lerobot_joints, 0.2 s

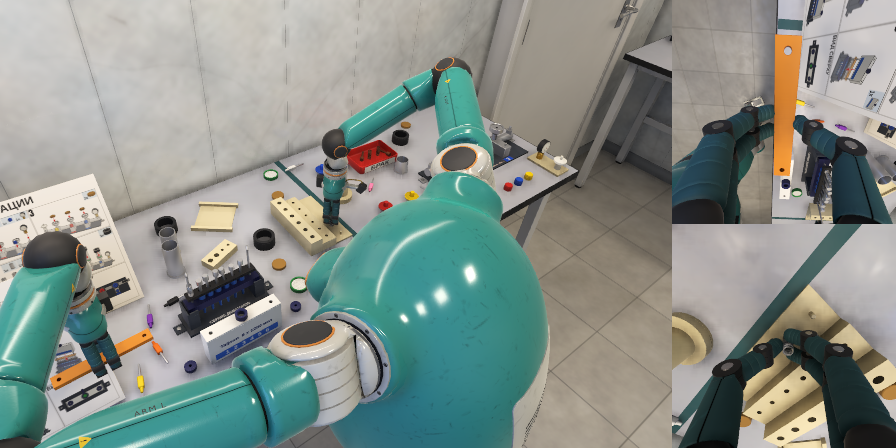R joints 84 85 -98 117 85 -59 -64, 380 -343 33, 1 0 -100, -41 91 0, 1, tips 0 -9 146, 12 8 147, -12 9 147. L joints 76 87 -57 116 -82 90 28, 402 323 194, 0 0 -100, 94 -34 0, 16, tips 0 17 145, 12 -16 146, -12 -16 146. Torso joints 474. Base. Camera -146 509 924, 38 -63 -67, -84 -55 4
{"right_j1.pos": 84.3, "right_j2.pos": 85.4, "right_j3.pos": -98.2, "right_j4.pos": 116.7, "right_j5.pos": 84.9, "right_j6.pos": -58.7, "right_j7.pos": -64.4, "right_grip.pos": 1, "right_thumb_x.pos": 0.0, "right_thumb_y.pos": -9.5, "right_thumb_z.pos": 146.0, "right_index_x.pos": 11.5, "right_index_y.pos": 8.0, "right_index_z.pos": 147.4, "right_middle_x.pos": -11.5, "right_middle_y.pos": 9.0, "right_middle_z.pos": 147.1, "left_j1.pos": 76.1, "left_j2.pos": 86.8, "left_j3.pos": -57.5, "left_j4.pos": 116.1, "left_j5.pos": -81.7, "left_j6.pos": 90.1, "left_j7.pos": 28.4, "left_grip.pos": 13, "left_thumb_x.pos": 0.0, "left_thumb_y.pos": 17.5, "left_thumb_z.pos": 145.1, "left_index_x.pos": 11.5, "left_index_y.pos": -16.3, "left_index_z.pos": 146.2, "left_middle_x.pos": -11.5, "left_middle_y.pos": -15.9, "left_middle_z.pos": 146.2, "t1.pos": 473.6, "forward.pos": 0.0, "left.pos": 0.0, "turn_left.pos": 0.0}

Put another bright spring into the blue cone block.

{"right_j1.pos": 84.3, "right_j2.pos": 85.4, "right_j3.pos": -98.2, "right_j4.pos": 116.7, "right_j5.pos": 84.9, "right_j6.pos": -58.7, "right_j7.pos": -64.4, "right_grip.pos": 0, "right_thumb_x.pos": 0.0, "right_thumb_y.pos": -7.6, "right_thumb_z.pos": 144.6, "right_index_x.pos": 11.5, "right_index_y.pos": 6.5, "right_index_z.pos": 146.5, "right_middle_x.pos": -11.5, "right_middle_y.pos": 7.5, "right_middle_z.pos": 145.8, "left_j1.pos": 76.1, "left_j2.pos": 86.9, "left_j3.pos": -57.5, "left_j4.pos": 116.1, "left_j5.pos": -81.7, "left_j6.pos": 90.1, "left_j7.pos": 28.4, "left_grip.pos": 1, "left_thumb_x.pos": 0.0, "left_thumb_y.pos": 1.6, "left_thumb_z.pos": 138.2, "left_index_x.pos": 11.5, "left_index_y.pos": -5.0, "left_index_z.pos": 142.1, "left_middle_x.pos": -11.5, "left_middle_y.pos": -2.8, "left_middle_z.pos": 141.0, "t1.pos": 473.6, "forward.pos": 0.0, "left.pos": 0.1, "turn_left.pos": 0.0}
